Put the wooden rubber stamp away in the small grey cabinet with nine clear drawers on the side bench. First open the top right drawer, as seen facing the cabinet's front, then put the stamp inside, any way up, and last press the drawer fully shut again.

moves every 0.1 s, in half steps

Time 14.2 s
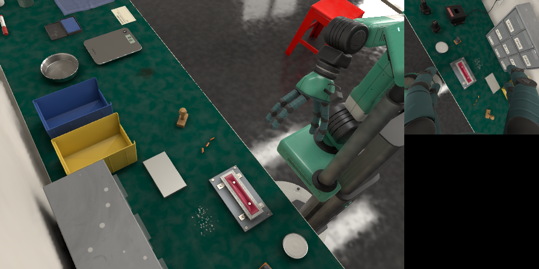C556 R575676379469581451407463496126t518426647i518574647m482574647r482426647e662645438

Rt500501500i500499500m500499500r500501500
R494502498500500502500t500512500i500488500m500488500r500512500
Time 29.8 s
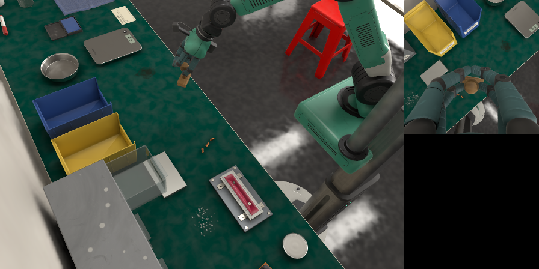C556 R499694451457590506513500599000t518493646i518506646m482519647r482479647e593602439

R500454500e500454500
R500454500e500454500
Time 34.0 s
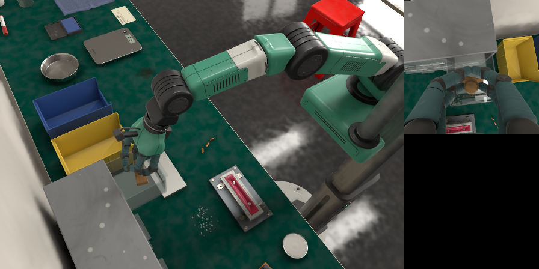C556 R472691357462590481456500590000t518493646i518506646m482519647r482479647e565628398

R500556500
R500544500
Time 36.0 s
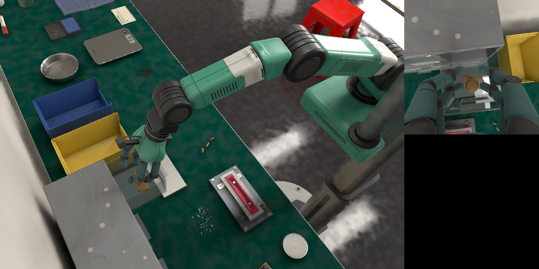C556 R472698357462590481456500590033t518475646i518524647m482525646r482475647e565628398

R522464514500498500500t500499500i500502500m500501500r500499500
R538474524
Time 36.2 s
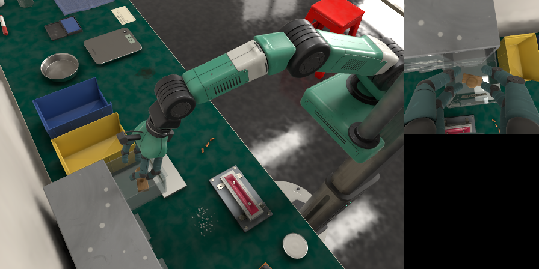C556 R474694358462590480455500589036t518474646i518526647m482526646r482474647e567624399

R554486533500498500500
R566496539500498500500
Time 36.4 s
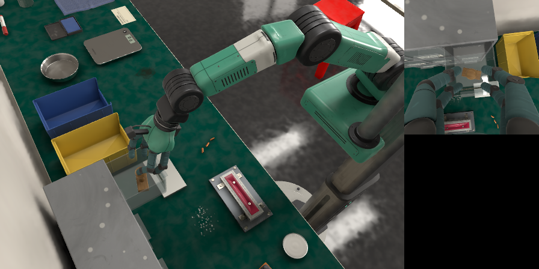C556 R479693361461590480455500589036t518474646i518526647m482526646r482474647e571616401

R570502543500496500500
R568508541
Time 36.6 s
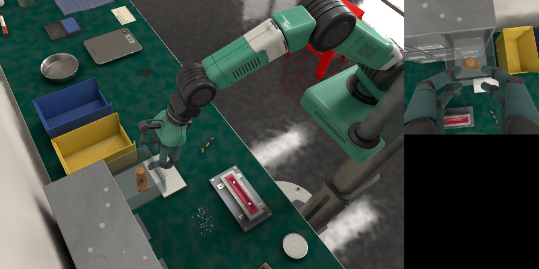C556 R486693365461590480454500589036t518474646i518526647m482526646r482474647e575608404

R554522533
R536538522502498498500
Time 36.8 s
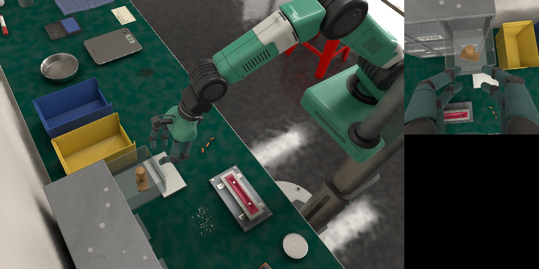C556 R492694369461590479453500588036t518474646i518526647m482526646r482474647e579603406

R516550510502496498500
R504554502
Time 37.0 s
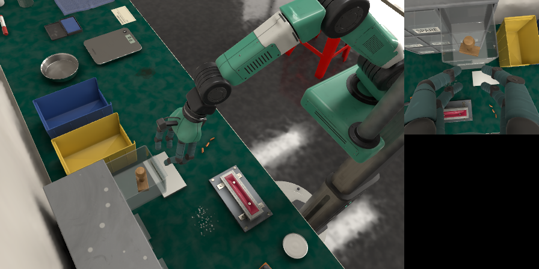C556 R494698370462590480452500588036t518474646i518526647m482526646r482474647e578603406

R500546500500498500500
R500530500
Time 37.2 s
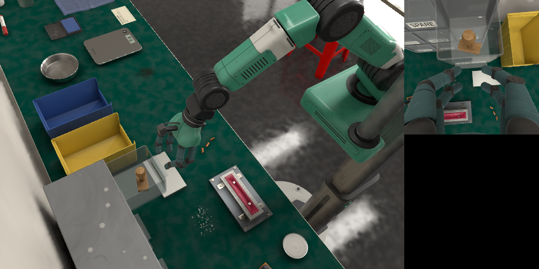C556 R494703370462590479452500587036t518474646i518526647m482526646r482474647e577606405

R500514500
R500504500
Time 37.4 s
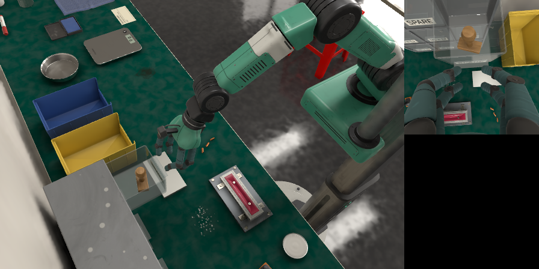C556 R494706370462590479451500587036t518474646i518526647m482526646r482474647e576606405

hold
hold
R496500496
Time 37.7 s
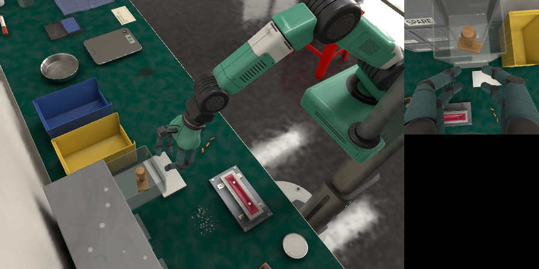C556 R494706370462590479451500587036t518474646i518526647m482526646r482474647e576606405

R490500492
R478500486
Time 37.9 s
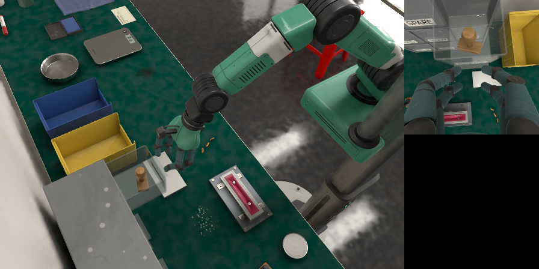C556 R493706370462590479451500587036t518474646i518526647m482526646r482474647e576607405

R468500480
R458502474498500502500
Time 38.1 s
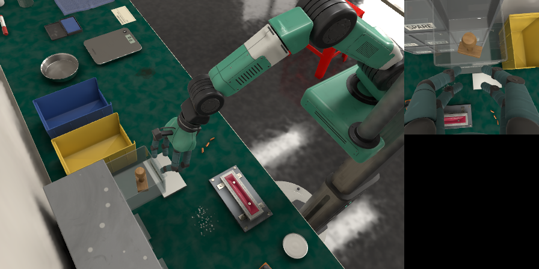C556 R490706368462590479451500587036t518474646i518526647m482526646r482474647e574610404

R450500469496500504500
R446502465496500506500
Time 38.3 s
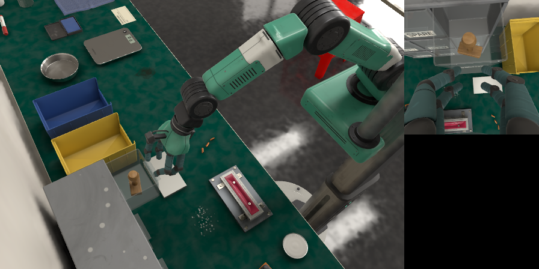C556 R487706366462590478451500587036t518474646i518526647m482526646r482474647e572614403

R444502463498500506500t500500501
R444502463498500506500
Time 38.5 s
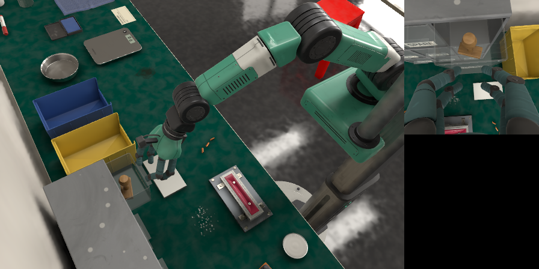C556 R480706361460589477451500587036t518474646i518526647m482526646r482474647e569619401

R442500465496500506500
R448502469496500506500
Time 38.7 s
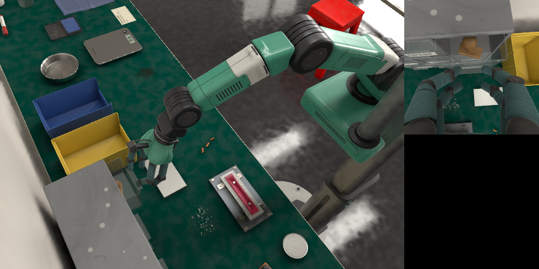C556 R474706358458588477451500587036t518474647i518526647m482526646r482474647e566625399

R458502474
R468500480
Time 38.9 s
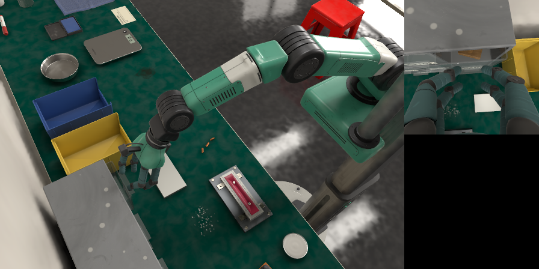C556 R469706355457587476451500587036t518474647i518526647m482526646r482474647e564631398

R476500484t500499499
R484500490t500500499
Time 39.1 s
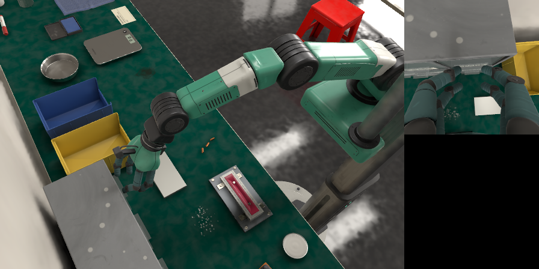C556 R467706353457587476451500587036t518474647i518526647m482526646r482474647e562636397

R490500494
hold
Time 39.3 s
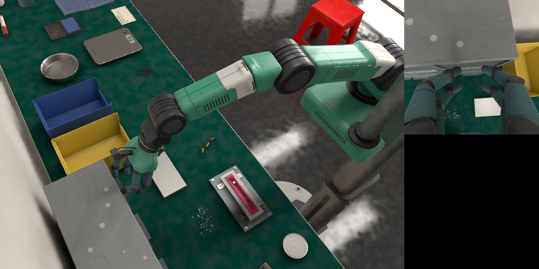C556 R466706353457587476451500587036t518474646i518526647m482526646r482474647e562639396

hold
R498500498t501500501
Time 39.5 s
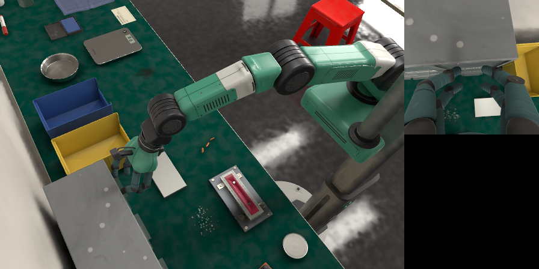C556 R466706353457587476451500587036t518474646i518526647m482526646r482474647e562639396

hold
hold
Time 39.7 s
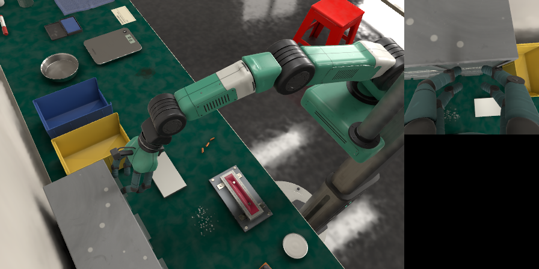C556 R466706353457587476451500587036t518474647i518526647m482526646r482474647e562639396

R500500500t501486500i500512500m500512500r500488500
R506498504t501470499i500524500m500524500r500476500
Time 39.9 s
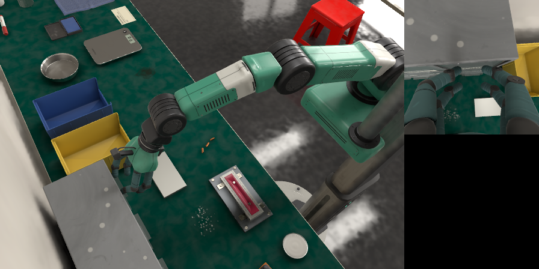C556 R466706353457587476451500587040t518472647i518529647m482528646r482471647e562638396

R520490512t501464498i500524500m500525500r500476500
R534482522502500496500
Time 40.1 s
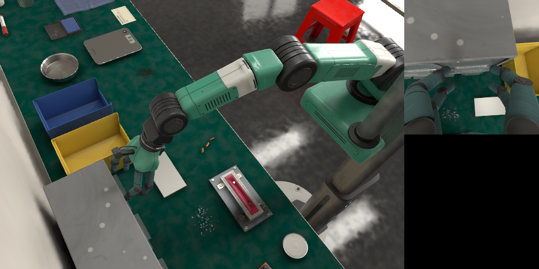C556 R467706353457587476451500587072t519453647i518542647m482542647r482458647e563635397

R548468531504500492500t500497500
R556462537508500488500t499507501
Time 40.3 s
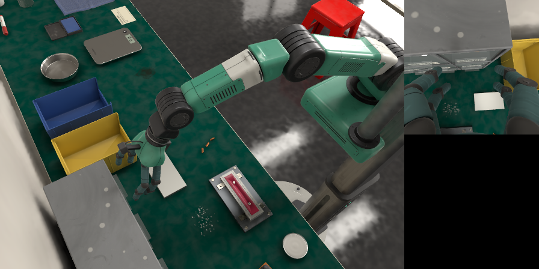C556 R471704356458587476451500587097t519438645i518551647m482552647r482449647e565627399

R558456537508500486500t499508501
R556458535508500484500i500501500
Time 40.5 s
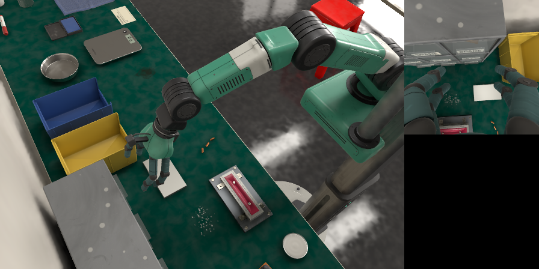C556 R478699360463590479451500587090t518445646i518552647m482553647r482448647e569620400

R542466528508500488500
R528478518506500492500
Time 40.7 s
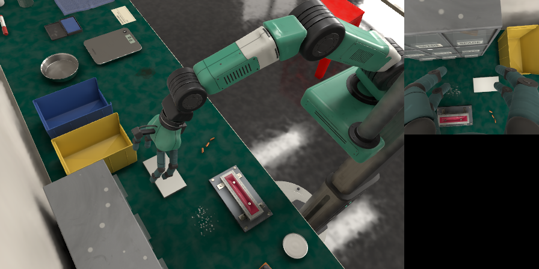C556 R482696363466592480451500587090t518446646i518552647m482553647r482448647e571615402

R512490508
hold
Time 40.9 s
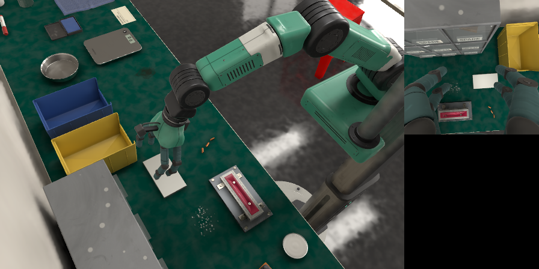C556 R485694364468593482451500587090t518447646i518553647m482553647r482448647e572613402

R500500500500500498500
hold
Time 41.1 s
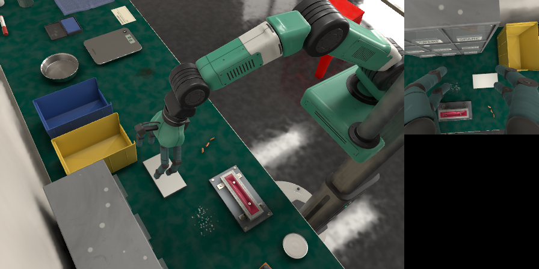C556 R485694365468593482451500587090t518447646i518553647m482553647r482448647e572613402

hold
hold
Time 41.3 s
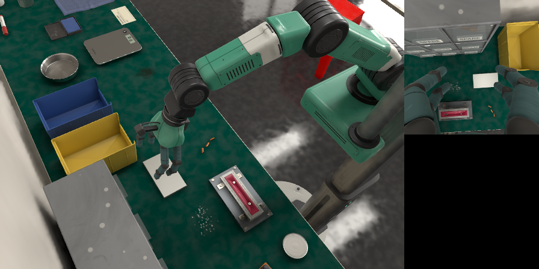C556 R485694364469593482451500587090t518447646i518553647m482553647r482448647e572614402

hold
hold
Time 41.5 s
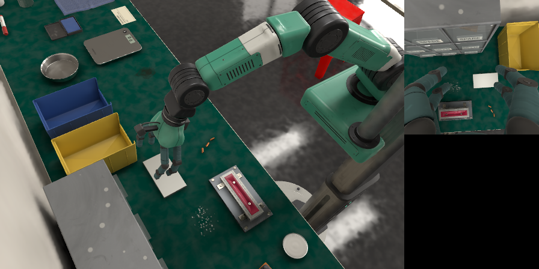C556 R485694364469593482451500587090t518447646i518553647m482553647r482448647e572614402

hold
hold
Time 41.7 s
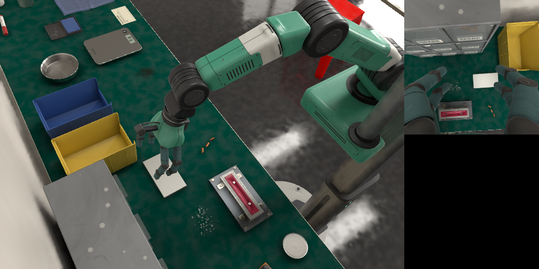C556 R485694364469593482451500587090t518447646i518553647m482553647r482448647e572614402

hold
hold
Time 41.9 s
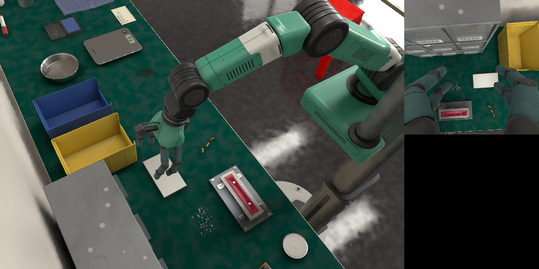C556 R485694364469593482451500587090t518447646i518553647m482553647r482448647e572614402

done
